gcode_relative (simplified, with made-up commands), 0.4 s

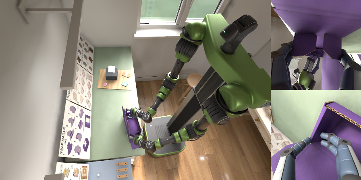R 473 -90 69, 45 -31 -84, -47 72 -51, 26, tips 0 -22 146, 12 21 147, -12 20 147. L 437 70 42, 6 -81 -59, 100 9 -2, 120, tips 0 74 145, 12 -62 147, -12 -64 149. Base. Camera 591 453 1387, -15 -51 -85, -98 18 6

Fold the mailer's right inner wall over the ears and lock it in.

T1 G91 G1 X-2.7 Y-1.1 Z-7.4 A-6.4 B3.9 C7.1 S26.6
T2 G91 G1 X0.0 Y0.0 Z0.0 A0.0 B0.0 C0.0 S104.6
